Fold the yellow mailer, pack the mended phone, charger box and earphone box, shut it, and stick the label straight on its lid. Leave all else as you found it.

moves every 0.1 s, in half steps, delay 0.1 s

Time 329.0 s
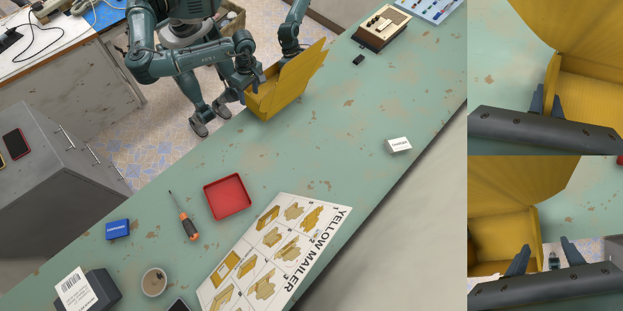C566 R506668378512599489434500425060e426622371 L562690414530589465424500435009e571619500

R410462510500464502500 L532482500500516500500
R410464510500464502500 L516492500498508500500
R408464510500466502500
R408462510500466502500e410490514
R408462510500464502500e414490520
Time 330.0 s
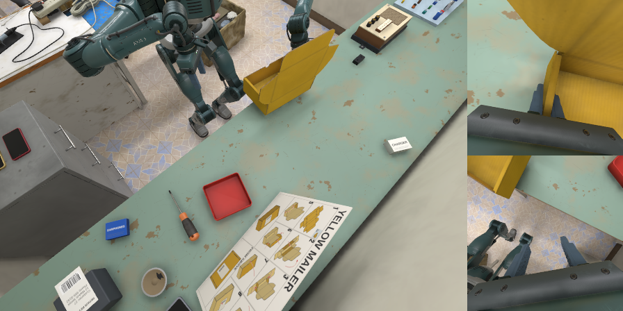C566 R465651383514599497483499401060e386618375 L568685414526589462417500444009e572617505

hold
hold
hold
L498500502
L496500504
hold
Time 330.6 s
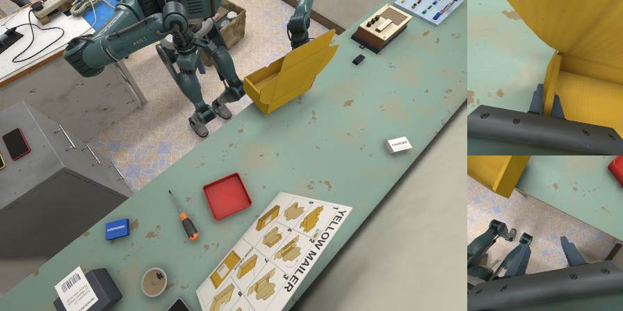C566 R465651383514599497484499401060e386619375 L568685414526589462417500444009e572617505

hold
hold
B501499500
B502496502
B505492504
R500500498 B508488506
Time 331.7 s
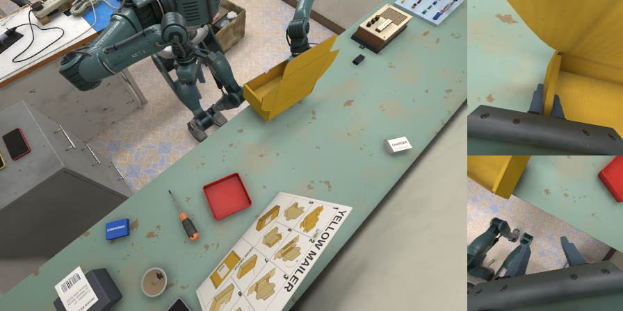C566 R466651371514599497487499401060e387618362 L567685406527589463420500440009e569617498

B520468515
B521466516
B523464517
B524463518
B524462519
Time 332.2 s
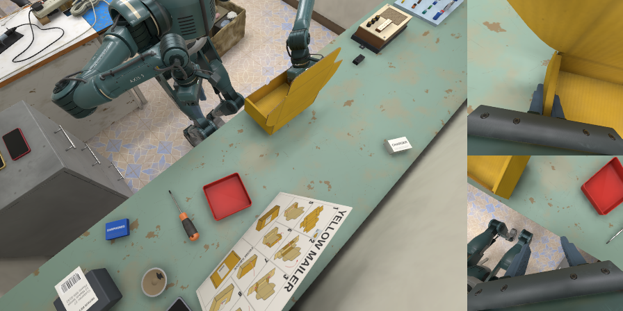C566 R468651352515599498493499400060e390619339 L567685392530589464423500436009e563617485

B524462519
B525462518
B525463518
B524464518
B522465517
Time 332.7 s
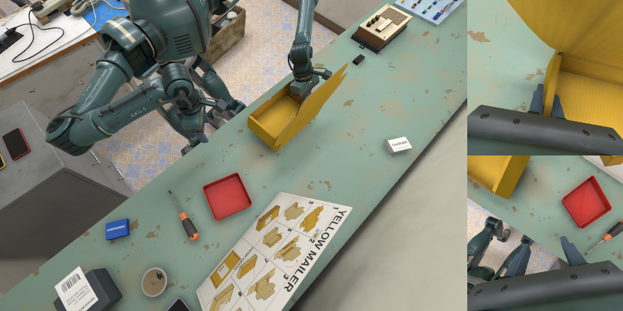C566 R473651330515599500500499400060e395619312 L569685377532589467428500431009e558617469

B521466516
B520468515
B518471514
B516475512
B514478511
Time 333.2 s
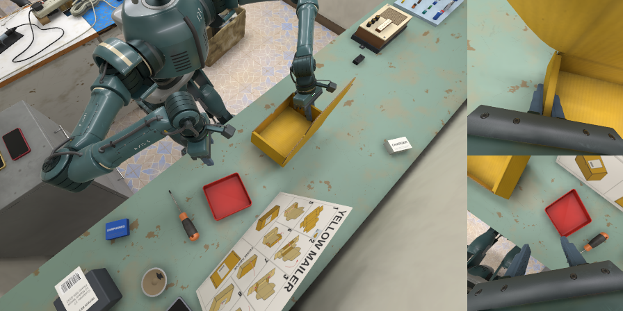C566 R477651312515599500506500400060e401619288 L570685365534589469432500427009e554617456

B512481509
B510485507
B507489505
B504493504
hold
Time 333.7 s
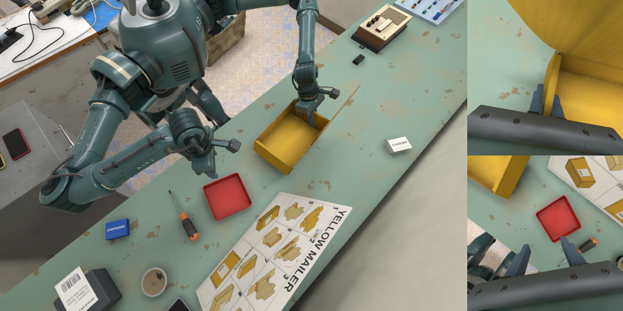C566 R480651303515599501509500400060e405619276 L571685359535589470434500425009e553617448

hold
hold
hold
hold
R492510456498510496538 L530508516500510500495
R482518410498520492500 L556520528500520498500
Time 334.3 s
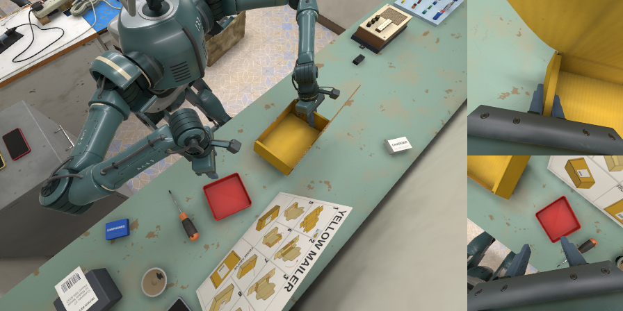C566 R480651303515599501509499400060e405619276 L571685359535589470434500425009e552617448

R478522392498524490500 L544538522498516500500
R478522392496522490500 L516548508
R478522394496522492500 L502540502
R478522394496522492500 L498522500
R478522394496524490500
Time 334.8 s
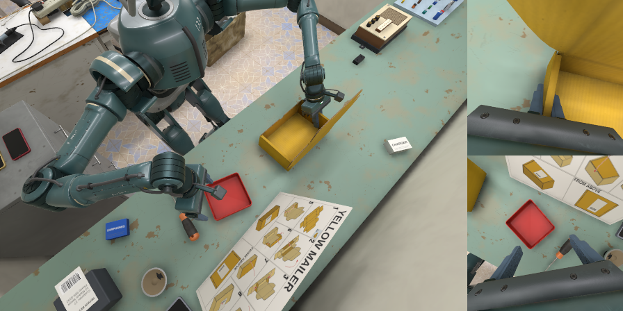C566 R475656276522597495489497401098e390623278 L579695363532589466427500432009e553622452

R478522392496524490500 L500502498500500500517
R478520392496524490500
R480522394496522492500
R480522394496522492500
R480522394496524490500
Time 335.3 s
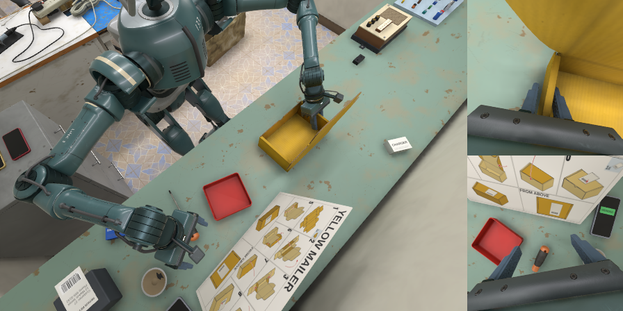C566 R469662247528595487468496405098e384624280 L579695363532589466427500432026e553622452

R480520394496524490500
R480520394496522490500e516500492
R480522394496522490500e526500488
R480522394496524490500e534504486
R482522394496524490500e542506486
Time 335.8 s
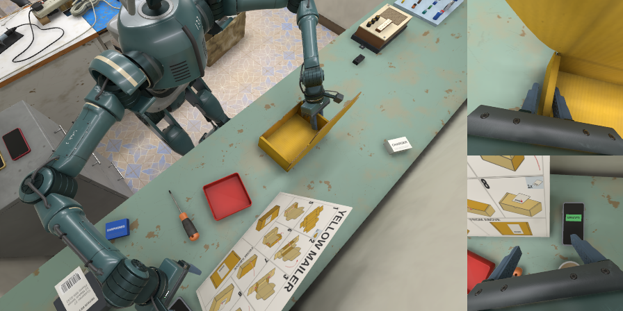C566 R463668219533592478448497414098e388625279 L579695363532589466427500432026e553622452

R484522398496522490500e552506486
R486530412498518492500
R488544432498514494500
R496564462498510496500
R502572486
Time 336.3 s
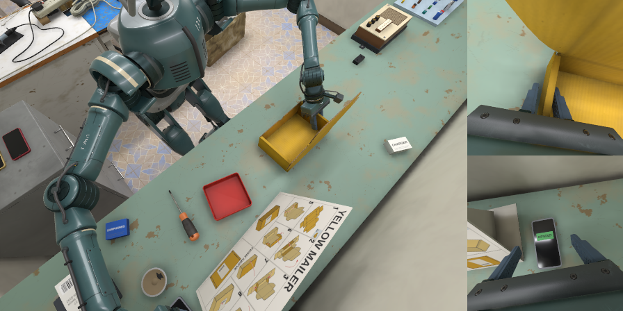C566 R457676194534589469433500425098e401628276 L579695363532589466427500432026e553622452

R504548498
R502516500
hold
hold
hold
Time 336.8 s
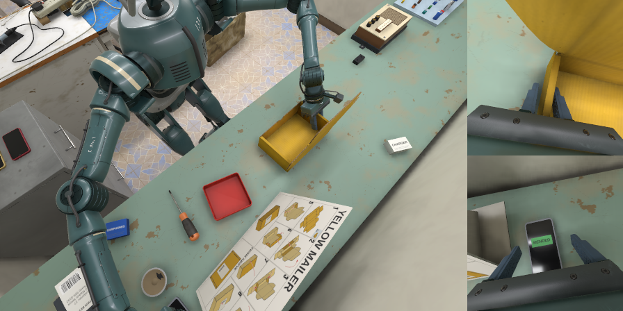C566 R458686192535588468432500427098e404632276 L579695363532589466427500432026e553622452

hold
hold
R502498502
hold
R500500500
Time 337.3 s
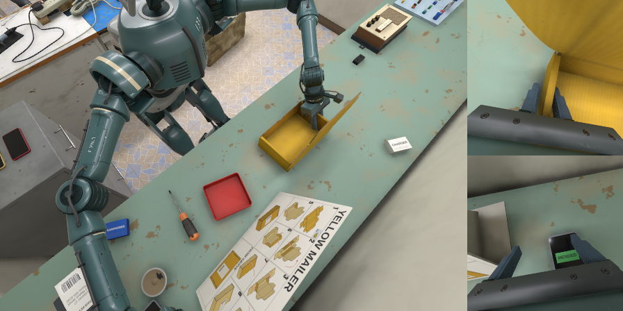C566 R458686192535588468432500427098e404632276 L579695363532589466427500432026e553622452

hold
hold
R474508504500498500497 L498462504500498500500
R448518506 L494420508500496498500
R434520508 L492398508498494498500
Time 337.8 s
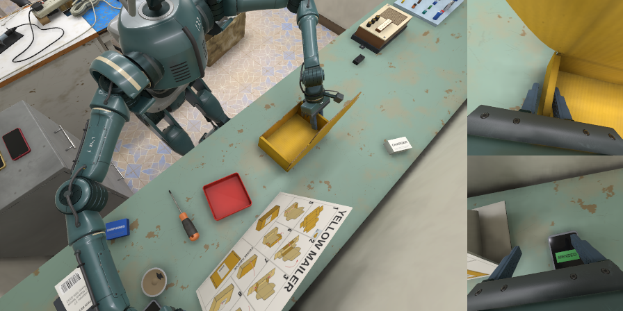C566 R456687192535588468432500426097e402632276 L579693363532589467428500431026e553621452

R438520508500498500500 L492408510500492500506
R448524508 L490434516502482504500e494462510
R460530504500498500500 L484460522502472506500e494468506
R478528502 L482476528502466506500
R494520500500500500495 L482482532502464508500
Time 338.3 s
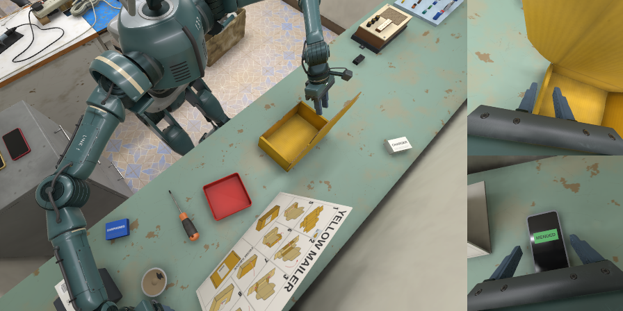C566 R441693194535588469433500425095e391632278 L576672367535589471438499422032e551611456

R502510502 L480484532502464508500
R500504500500500502495 L480486530504464508500
L480486530504464508500
R500500500500500500495 L480484530502464508500
L480484532502464508500
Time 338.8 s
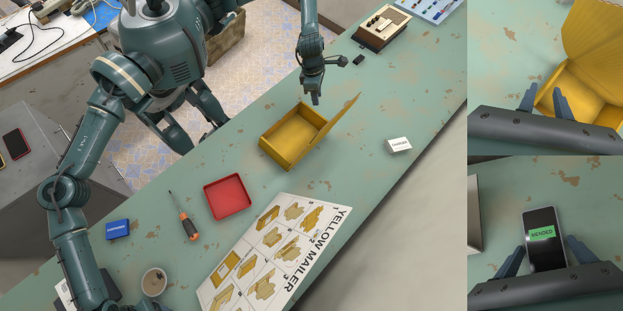C566 R440696194535589469434500425086e391633278 L571668375536592486467498405032e550607457

R500498500500500500495 L480484532502464506500
L478486532502464508500
R502500500500500500495 L480486532502464508500
L480484532502464508500
R500500500500500500495 L478484532500464508500
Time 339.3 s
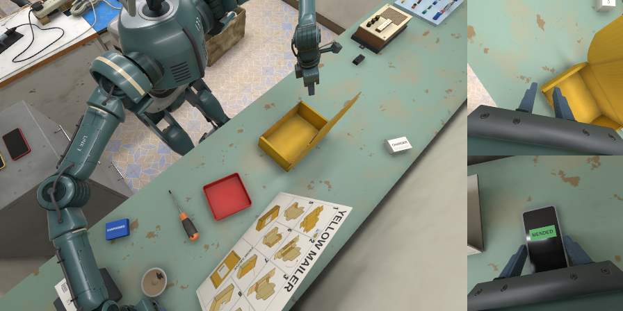C566 R440696194535588469433500425072e391633279 L565663384533594499501498400032e549604459

L478484532498464508500
R500500500500500500495 L480484532498464506500e494488516
L480484532498464506500e492484516
R500500500500500500504 L480486532498464508500e494492518
L480486532498464508500
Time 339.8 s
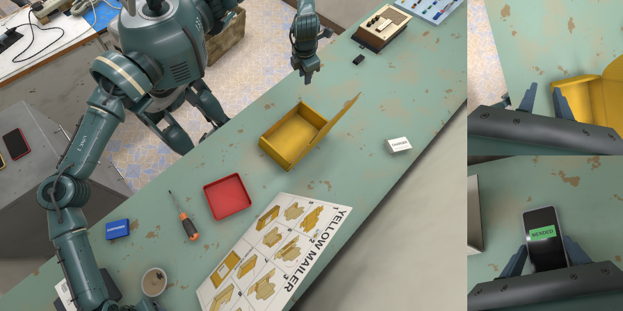C566 R440696194535588469433500425072e391633278 L559659392526596507535498406032e548602463

L480486530496464508500
L480484530496464506500
L480484532496464506500
L480484532496464506500
L478484530496464508500
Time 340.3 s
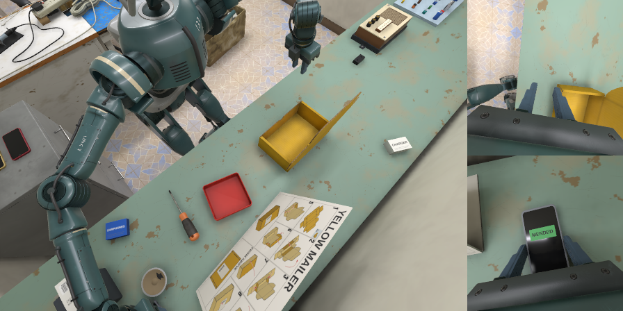C566 R440696194535588469433500425071e391633278 L554655401517598511564498423032e546601470

L480484530498464508500
L482484528498466506500
L488490518498478504500
hold
hold
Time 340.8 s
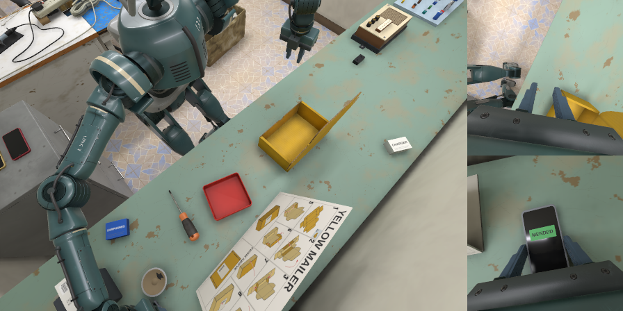C566 R440696194535588469433500425071e391633278 L549651408508599512584500446032e544602476

hold
R498474496
R498446490
R496424492500496498500
R496418500500490498500
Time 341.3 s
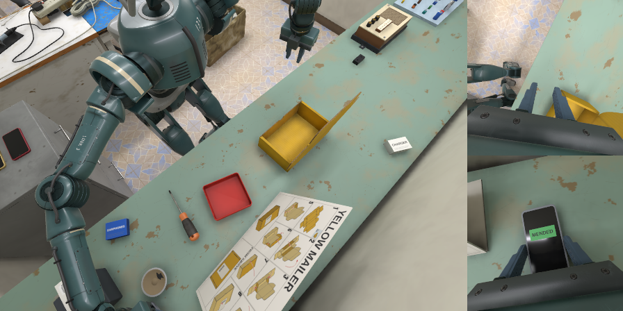C566 R440691193535589469433500425071e391632278 L549651408507599512584500446032e544602476

R498414514498484500500
R506418532498478500500
R522442558500474500500
R540470578500474500500
R552490592500474500500
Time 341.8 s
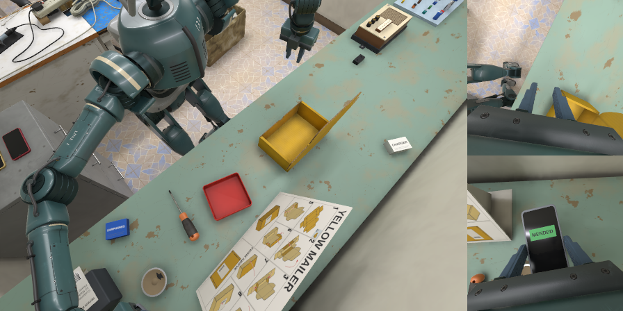C566 R441671200539588475446500416071e385627280 L549651408507599512584500446032e544602476

R556496598500472498500
R556498600500472498500
R556498600502472500500
R556498600502472500500
R556498600502472500500
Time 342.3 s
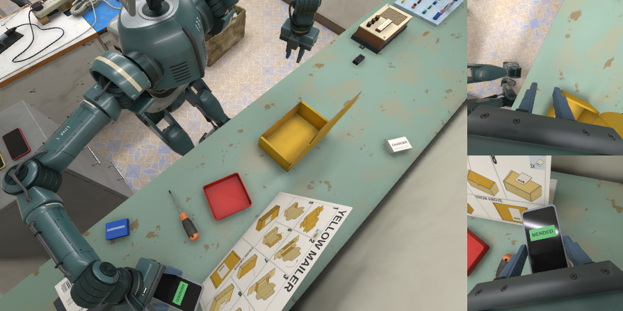C566 R455669226545588485469499405071e375625284 L549651408507599512584500446032e544602476

R556498600500474500500
R556498600500474498500
R554498600500472498500
R554498600502472500500
R554498600502472500500
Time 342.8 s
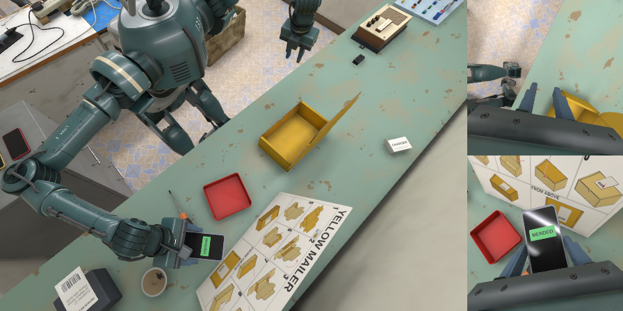C566 R470669253547588496494499400071e375625285 L549651408507599512584500446032e544602476

R554496600500472500500
R554496600500474500500e536502482 Le500500498
R554498600500474500500e544502482
R554494598500472498500e550502480
R552498600502472500500e558506480
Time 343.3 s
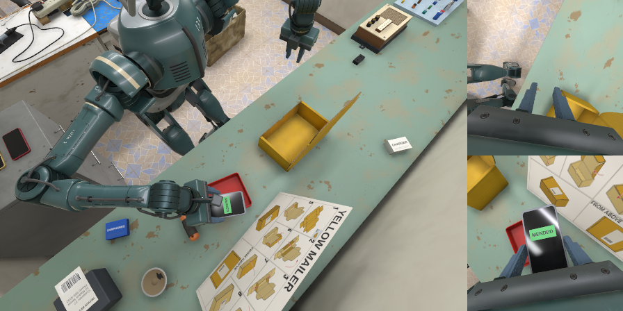C566 R484668280546588508519499402071e384626280 L549651408507599512584500446032e544602476

R554498598502474500500e568506480
R558500594500476500500e578506482 Le498496500
R568500586500478498500 L500500500
R576502580500482500500
R580506574502484500500
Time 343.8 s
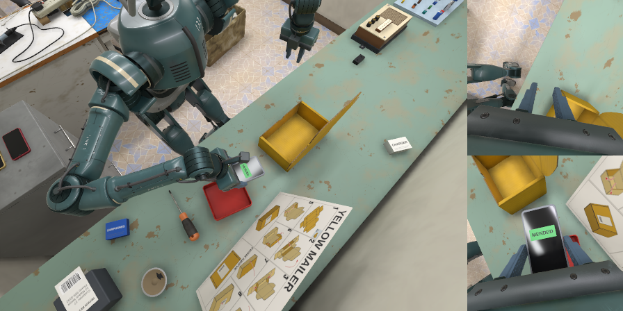C566 R500668305543588519542499409071e404628275 L549651408508599512584500446032e544601476

R584506572500486498500
R584506570500486498500
R584506570500486500500e606504522
R584506570500486500500e600498528
R584506570500486498500e598498536
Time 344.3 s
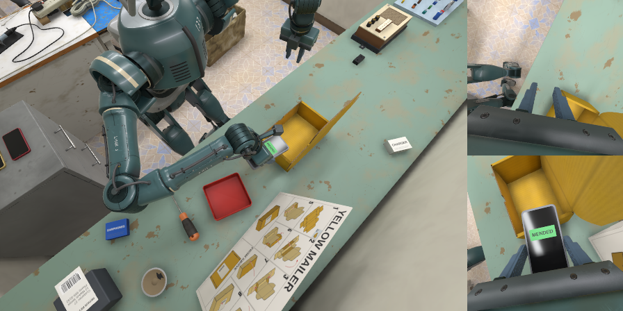C566 R522670325539589525554500416071e434631278 L549651408508599512584500446032e544601476

R584506570500486498500
R584504570502486500500
R584504570502486500500
R578506564500486498500
R548504540
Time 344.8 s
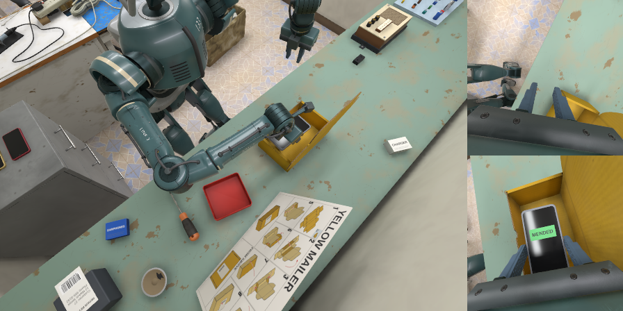C566 R545672344535589531565501424071e460631291 L549651408507599512584500446032e544601476

R516500512500498498500
hold
R500498496
R502504500
R502532498
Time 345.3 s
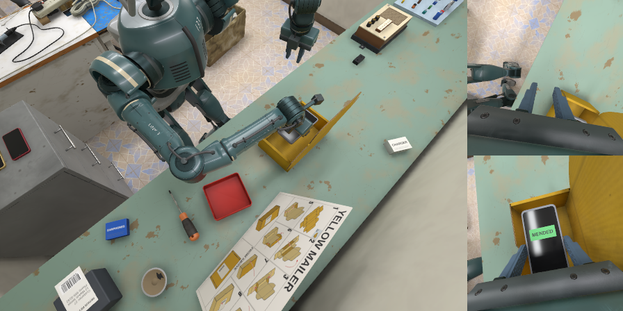C566 R551673349535588531568500426071e466632296 L549651408507599512584500446032e544601476

R500564496e496526500
R500580496e496534502
R502576496e496536504
R502558500e498530506
R500538500e500518504
